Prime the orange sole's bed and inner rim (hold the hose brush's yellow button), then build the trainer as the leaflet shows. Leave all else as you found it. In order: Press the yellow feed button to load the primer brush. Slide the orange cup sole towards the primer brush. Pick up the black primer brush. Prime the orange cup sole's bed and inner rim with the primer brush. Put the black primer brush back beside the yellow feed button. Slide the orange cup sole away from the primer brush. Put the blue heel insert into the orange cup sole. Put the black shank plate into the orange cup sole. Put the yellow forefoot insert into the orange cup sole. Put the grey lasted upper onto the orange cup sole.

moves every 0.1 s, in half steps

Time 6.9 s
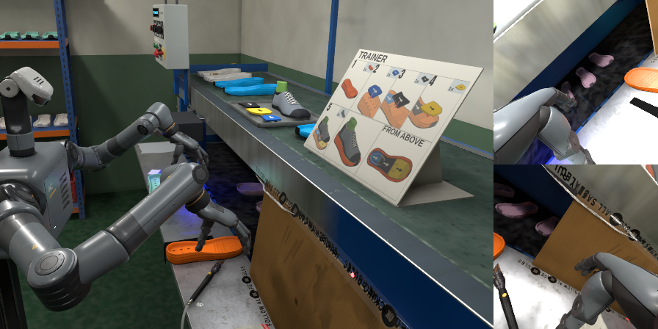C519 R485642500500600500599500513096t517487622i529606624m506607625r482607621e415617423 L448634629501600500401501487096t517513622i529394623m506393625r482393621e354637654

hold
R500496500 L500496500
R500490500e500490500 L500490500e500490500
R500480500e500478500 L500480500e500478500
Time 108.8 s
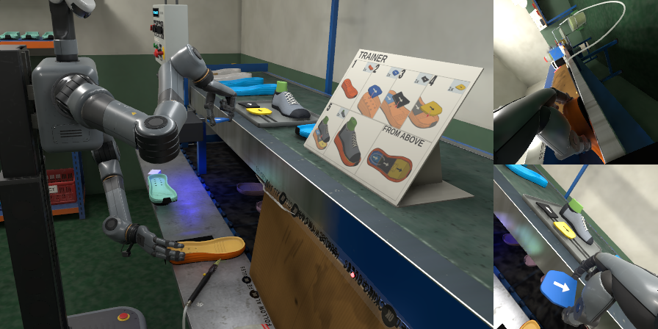C519 R481580585509600497585494553033t515511624i526575625m506545564r486543556e449568489 L448678559595517526472510596083t521484624i529396624m506373620r480376614e369626641

R484520495498488496500e486610537
R489528489498490498500e466686584
R493546480498486498500e428702608
R493558476496482496500e399672607
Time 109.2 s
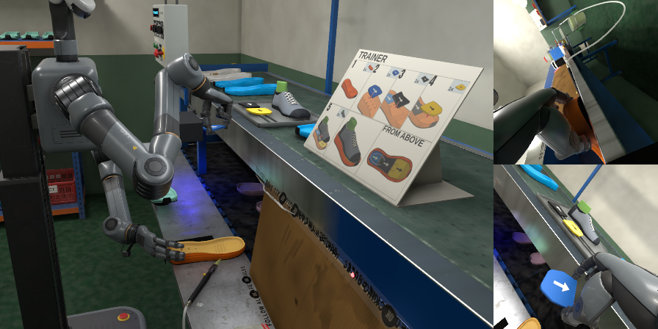C519 R479586583511599498579492561033t517511624i526575625m506545564r486543556e441600502 L448678559595517526472510596083t521484624i529396624m506373620r480376614e369627641

R489564475496480494500e379638606
R487578473494474494500e355612604
R484592471494468492500e341584592
R484598469494466492500e349552562
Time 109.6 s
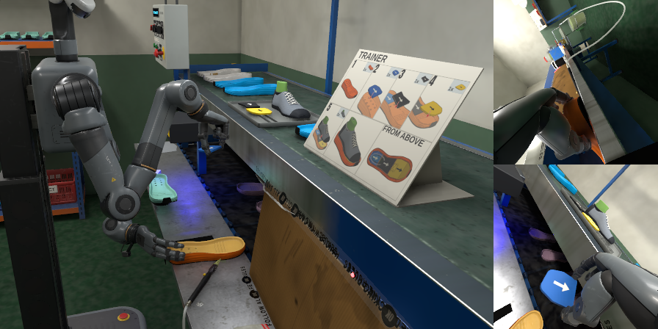C519 R476602578516599499565491576033t517511624i526575625m506545564r486543556e411625523 L448678559595517526472510596083t521484624i529396624m506373620r480376614e369626641

R482596469494466492500e373526517
R482594471493464490500e402506461
R480592471493464490500e423492414
R476590469496464492500e433484413
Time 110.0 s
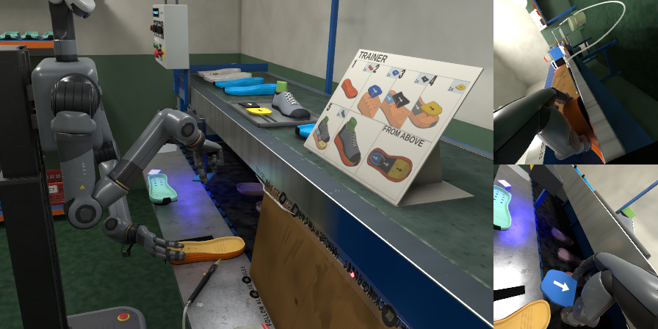C519 R472622572523597500542490590033t517511624i526575625m506545564r486543556e388627517 L448678559595517526472510596083t521484624i529396624m506373620r480376614e369626641

R474588469496464494500e437482435
R472586471496464492500e441480451
R471584473496464492500e448478457
R468584472496464492500e456476458
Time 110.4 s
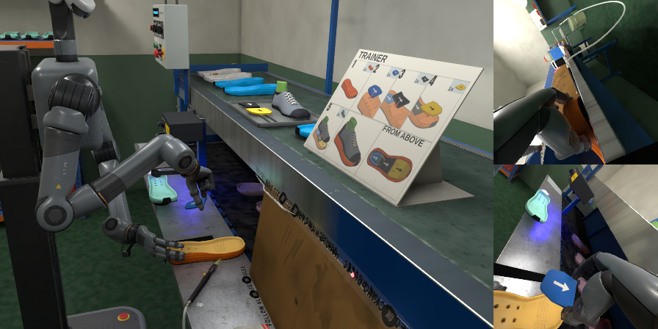C519 R467641566528596504516492598033t517511624i526575625m506545564r486543556e376623505 L448678559595517526472510596083t521484624i529396624m506373620r480376614e369626641

R467582474496464492500e464476460
R467580474496466492500e472478461
R469574476496468494500e480480467
R475558479498474496500
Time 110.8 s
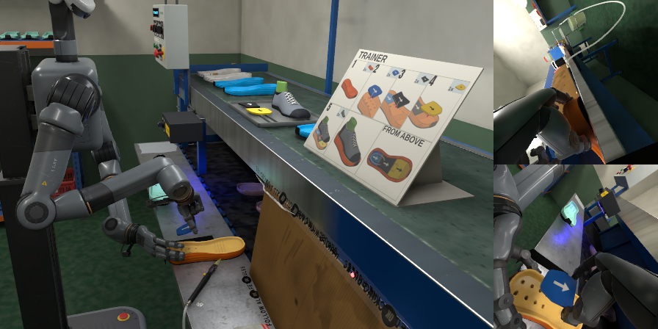C519 R460658560532594509490494599033t517511624i526575625m506545564r486543556e369618497 L448678559595517526472510596083t521484624i529396624m506373620r480376614e369627641

R483540487498482496500
R492520492498490498500
R498506498
hold
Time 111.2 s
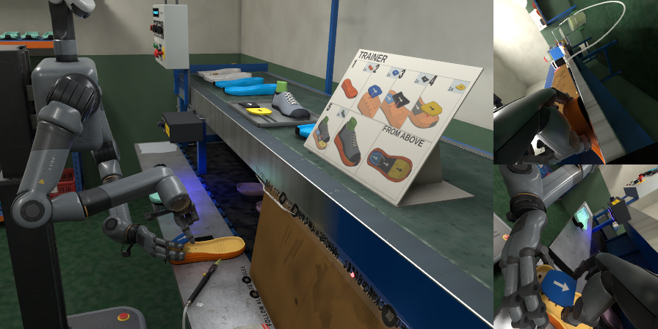C519 R457664558532594511481495598033t517511624i526575625m506545564r486543556e369616495 L448678559595517526472510595083t521484624i529396624m506373620r480376614e369627641

hold
R500500500
hold
hold
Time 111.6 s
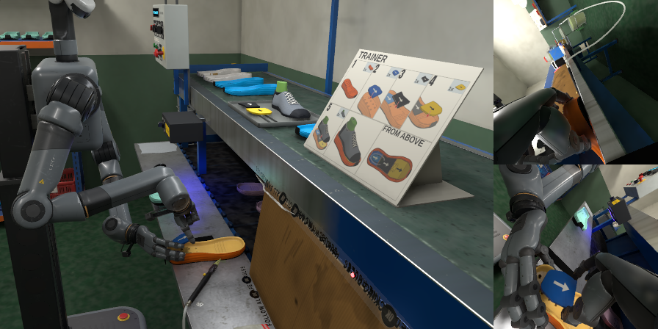C519 R457664558532594511481495598033t517511624i526575625m506545564r486543556e369616495 L448678559595517526472510595083t521484624i529396624m506373620r480376614e369627641

hold
hold
R500498500
Rt502521498
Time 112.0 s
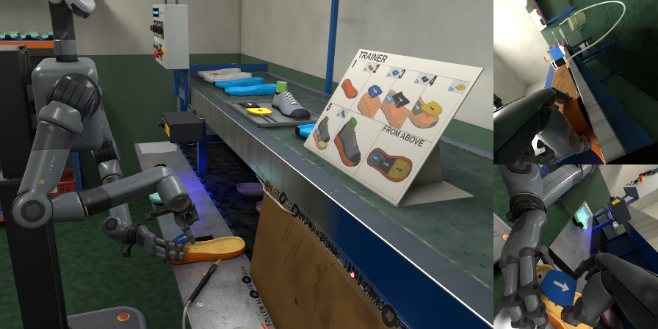C519 R457664558532594511481495598033t517511624i526575625m506545564r486543556e369616495 L448678559595517526472510595083t521484624i529396624m506373620r480376614e369627641

hold
hold
Lm500489494r499491494
Lm500485490r498485489
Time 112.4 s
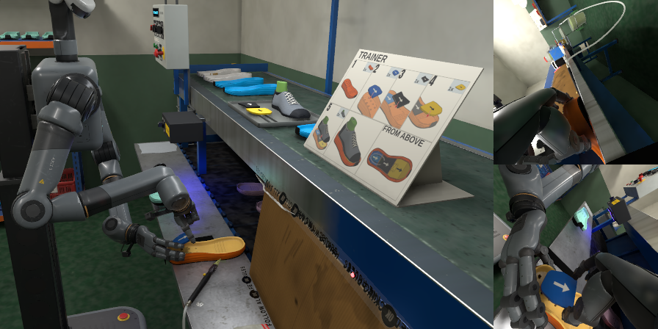C519 R457664558532594511481495598033t515511624i526575625m506545564r486543556e369616495 L448678559595517526472510595084t521484624i529396624m506370618r480374612e369627641

Lm500487491r499486489
Lm500491494
hold
Lm500496497
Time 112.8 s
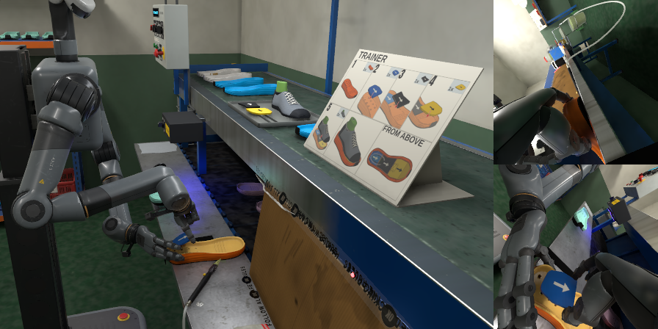C519 R457664558532594511481495598033t515511624i526575625m506545564r486543556e369616495 L448678559595517526472510596092t521484625i529396624m506355608r479360602e369627641

Rt505521497
hold
hold
R496512500502504500500
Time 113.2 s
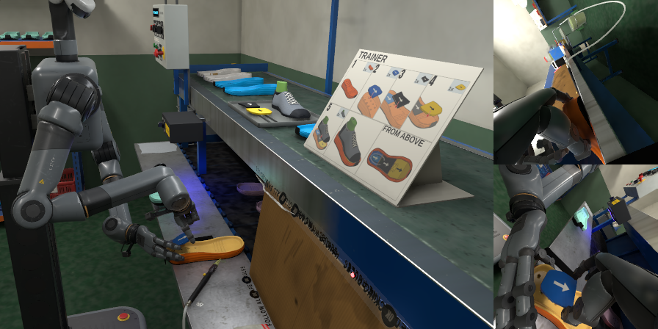C519 R457664558532594511481495598033t516511624i526575625m506545564r486543556e369616495 L448678559595517526472510596093t521484623i529396624m506353607r479360602e369627641

R494524502504508502500
R494528502504506504500
R496526502504504502500
R496524502
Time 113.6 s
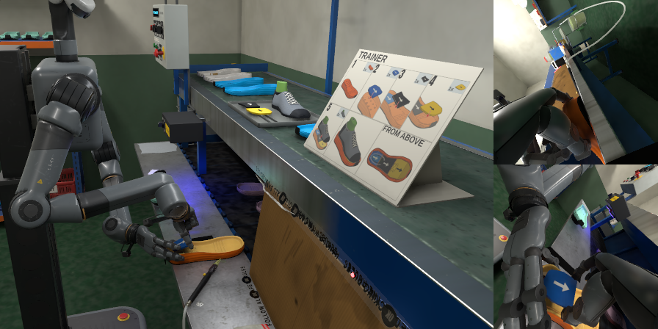C519 R456669559531594512486492599033t517511624i526575625m506545564r486543556e367616496 L448678559595517526472510596093t521484623i529396624m506353607r479360602e369627641

R496520500500502500500
R494512498
R492504496
hold
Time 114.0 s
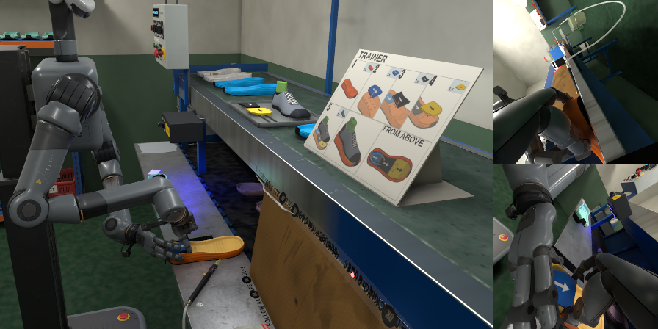C519 R455672559531594512487492599033t516511624i526575625m506545564r486543556e365616497 L448678559595517526472510596093t521484623i529396624m506353607r479360602e369627641

hold
hold
Rt501510499i499490498
R500498500t499500500i500499500
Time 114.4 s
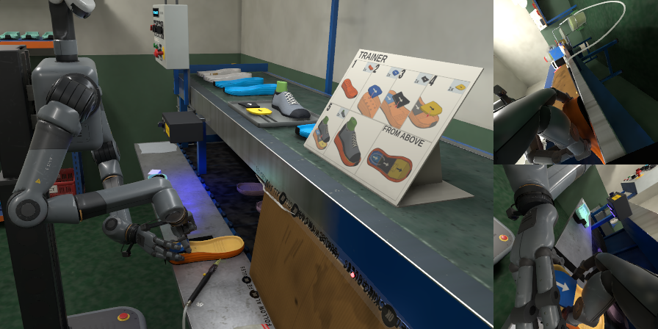C519 R455672558531594512487492599033t516510623i526575625m506545564r486543556e365616497 L448678559595517526472510595093t522484623i529396624m506353607r479360602e369627641

Rt500499500i500501500
Rt500499500i500502500
Rt501499500i500502500
Rt500498500i500502500
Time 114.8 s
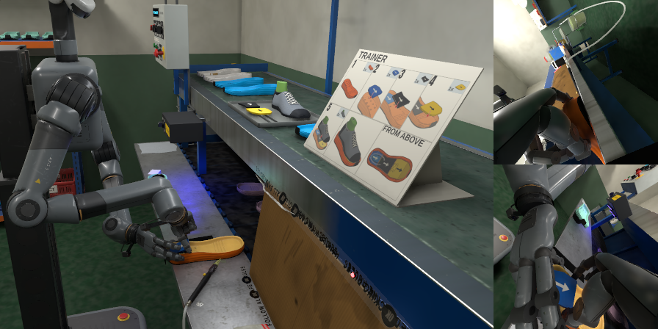C519 R455672558531594512487492599037t516508623i526578625m506545564r486543556e365616497 L448678559595517526472510595093t522484623i529396624m506353607r479360602e369627641

Rt501493500i501510500m500499504r500499504
Rt500489500i501515500m500500506r500499505
Rt500492500m500500506r500499505
Rt500497500m500500506r500499505
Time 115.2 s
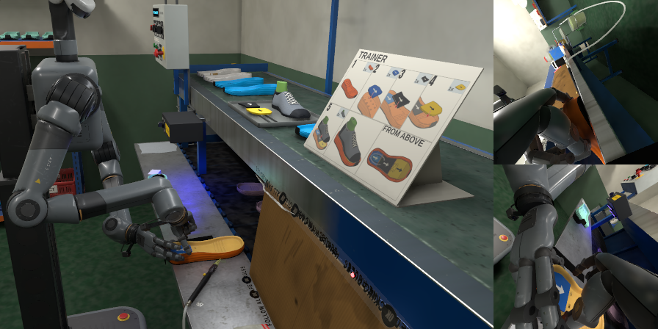C519 R455672558531594512487492599053t516498624i528592625m506545569r487541561e365616497 L448678559595517526472510595093t522484623i529396624m506353607r479360602e369627641

Rm500499505r500499505
Rm500499504
Rr500500502
R500498500m500500501
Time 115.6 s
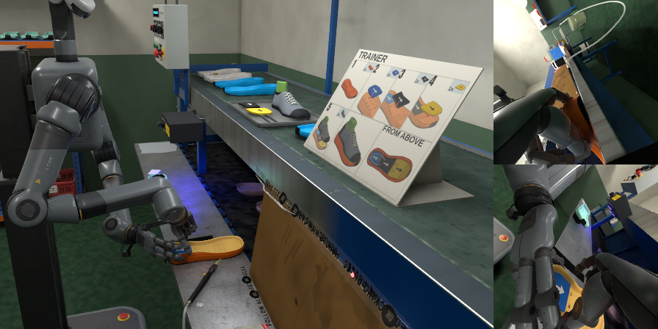C519 R455672558531594512487492599053t516498624i528593625m506543575r487540566e365616497 L448678559595517526472510595093t522484623i529396624m506353607r479360602e369627641

R500488500
R500470500e498500502
R505450510500504502500
R511432525502512506500
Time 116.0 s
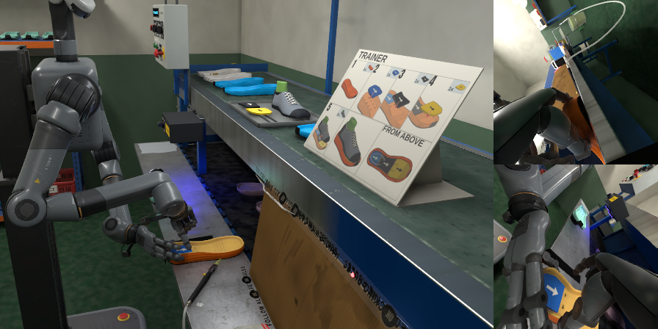C519 R455665559531594511488492599053t516498624i528593625m506544575r487541566e365616497 L448678559595517526472510595093t522484623i529396624m506353607r479360602e369627641

R520422543505520510500
R529420557507526512500e530530544
R533420562507530512500
R533418564507532514500
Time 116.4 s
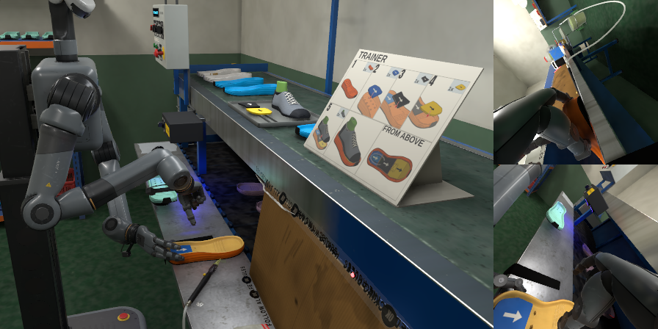C519 R461648570526596510506488599053t516498624i528593625m506544575r487541566e371622505 L448678559595517526472510595093t522484623i529396624m506353607r479360602e369626641

R529416563507534514500
R527412561509534514500e568520537
R523410557509534514500e574516536
R521406551509534514500e582510536
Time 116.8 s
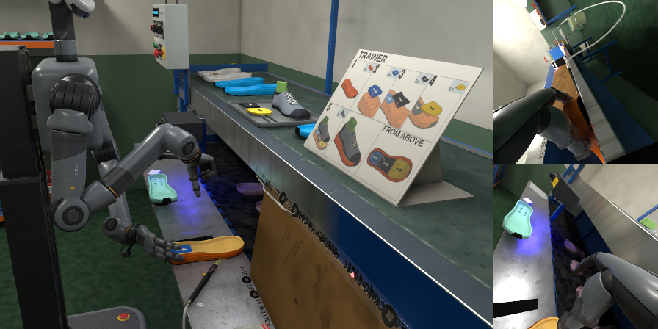C519 R466630583518598509532486594053t516498624i528593625m506544575r487541566e385627514 L448678559595517526472510595093t522484623i529396624m506353607r479360602e369627641

R517404549509534514500e588504536
R512402545507534516500e598496533
R508400542509534516500e600488541
R508398540509534516500e604480543
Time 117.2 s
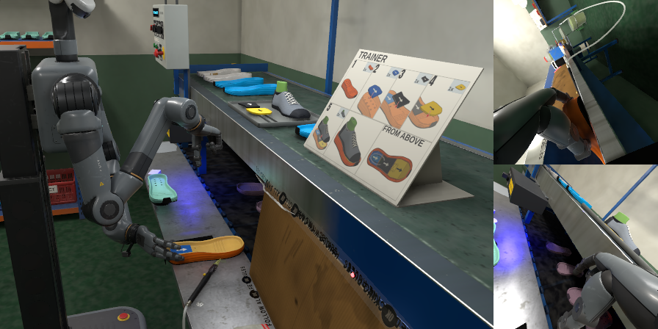C519 R469608592509599511556486582053t516498624i528593625m506544575r487541566e406626523 L448678559595517526472510595093t522484623i529396624m506353607r479360602e369626641

R508398538509534516500e611468546
R506400538507534514500e613456546
R508402542507534514500e609444554
R512402545509534516500e609428548
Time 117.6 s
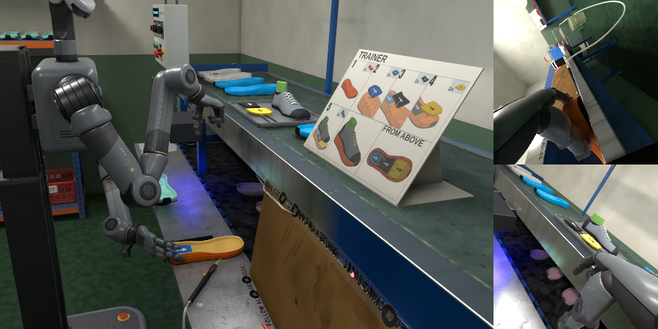C519 R470587601502599514576489564053t516498624i528593625m506544575r487541566e430617533 L448678559595517526472510595093t522484623i529396624m506353607r479360602e369627641

R523410555509534516500e613408522
R535426564507532514500e603400515
R546446574507528512500e579406518
R554466583507522510500e561414515
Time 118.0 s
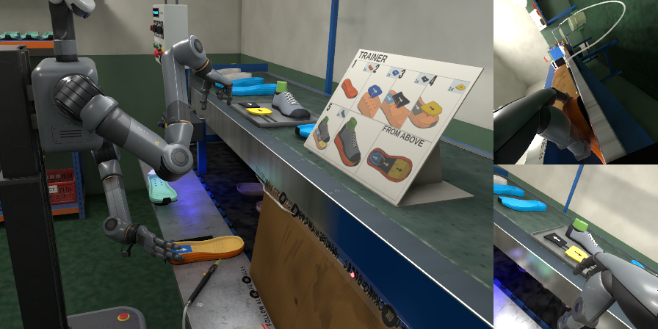C519 R476571614496598519590496544053t516498624i528593625m506544575r487541566e451596539 L448678559595517526472510595093t522484623i529396624m506353607r479360602e369626641

R561484587506518508500e551418511
R567494587506516506500e534434528
R567498587506516506500e515452549
R567500589506514506500
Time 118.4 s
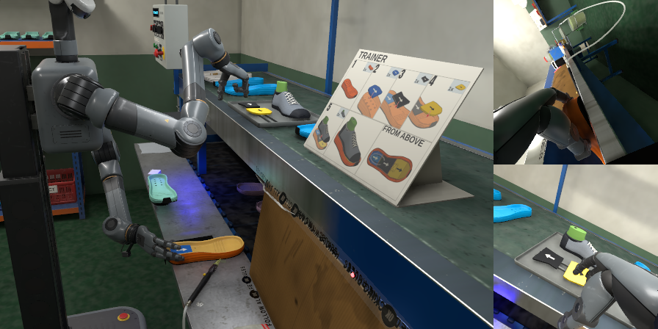C519 R490568633493597522595500531053t516498624i528593625m506544575r487541566e459581546 L448678559595517526472510595093t522484623i529396624m506353607r479360602e369627641

R565500589504514506500
R562502585504514506500
R552502571504512504500
R539502552504508502500e496464536
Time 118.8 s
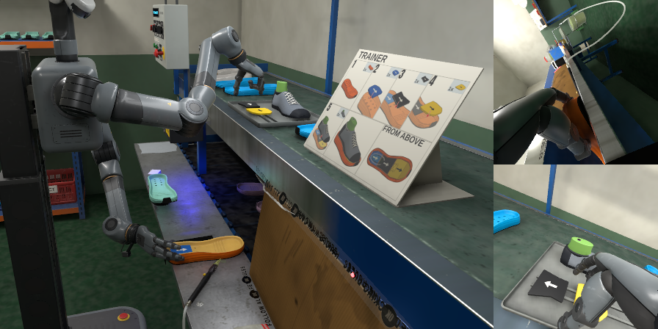C519 R503568650490596524598504521053t516498624i528593625m506544575r487541566e458570560 L448678559595517526472510595093t522484623i529396624m506353607r479360602e369626641

R524502533504506500500e499474518
Re500490504
hold
R500502500
